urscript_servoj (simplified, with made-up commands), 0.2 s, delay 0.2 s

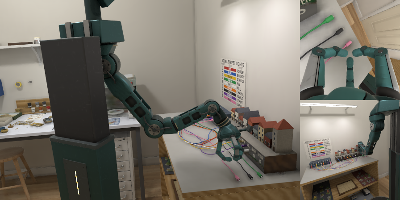R joints 66 28 87 -7 -79 131, 200 -512 65, -51 -31 -81, -79 53 29, 15, tips 0 -15 136, 14 8 137, -14 8 136. Torso joints 666. Base. Camera -766 -664 572, 85 47 -24, 47 -88 -7
servoj([1.1491, 0.4821, 1.5202, -0.1269, -1.3829, 2.2869])
rq_move(230)
set_thumb([0.000, -0.015, 0.136])
set_index([0.014, 0.008, 0.137])
set_middle([-0.014, 0.008, 0.136])
set_torso([0.666])
set_base([0.000, 0.000, 0.0000])

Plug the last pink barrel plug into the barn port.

servoj([1.1899, 0.4696, 1.4102, -0.1115, -1.2569, 2.2712])
set_thumb([0.000, -0.015, 0.137])
set_index([0.013, 0.008, 0.136])
set_base([0.000, 0.000, -0.0001])
